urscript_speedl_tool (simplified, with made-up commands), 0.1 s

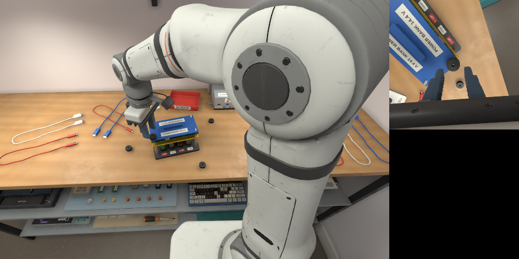R -149 436 391, -1 100 1, -30 0 -95, 33. Base. Camera 582, 0 74 67, 100 0 0

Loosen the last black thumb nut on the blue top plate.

speedl(in_tool([0.009, -0.001, -0.001, 0.02, 0.04, 0.10]), a=5)
rq_move(179)
set_base([0.000, 0.000, 0.00])
